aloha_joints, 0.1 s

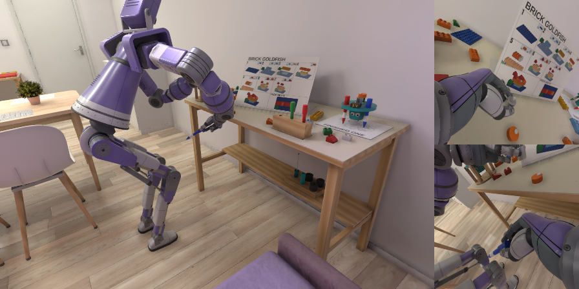R joints 41 89 -57 112 142 -39 -29, 268 -242 729, -54 63 -56, 84 44 -33, 11, tips 15 34 124, 23 60 125, 6 59 125, -10 43 56. L joints 57 4 -52 108 -2 -64 109, 507 -174 833, 21 -86 -47, -92 -34 21, 17, tips 15 -28 124, 24 -61 126, 6 -60 124, -10 -43 56. Torso joints 332. Base. Camera -316 -1212 1168, 51 75 -43, 81 -59 -6
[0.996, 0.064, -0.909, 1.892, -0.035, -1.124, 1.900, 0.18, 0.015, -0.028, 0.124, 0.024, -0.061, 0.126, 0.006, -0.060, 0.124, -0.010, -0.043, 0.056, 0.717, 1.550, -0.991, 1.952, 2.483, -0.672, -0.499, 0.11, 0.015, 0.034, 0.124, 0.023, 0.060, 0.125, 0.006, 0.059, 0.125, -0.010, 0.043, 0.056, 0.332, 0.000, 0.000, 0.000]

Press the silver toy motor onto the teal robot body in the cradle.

[0.936, -0.003, -0.952, 1.846, -0.311, -1.140, 1.974, 0.02, 0.018, -0.046, 0.119, 0.021, -0.050, 0.122, 0.006, -0.053, 0.121, -0.010, -0.043, 0.056, 0.717, 1.551, -0.991, 1.952, 2.485, -0.672, -0.500, 0.00, 0.015, 0.049, 0.119, 0.021, 0.051, 0.122, 0.006, 0.052, 0.121, -0.010, 0.043, 0.056, 0.332, 0.000, 0.000, 0.000]
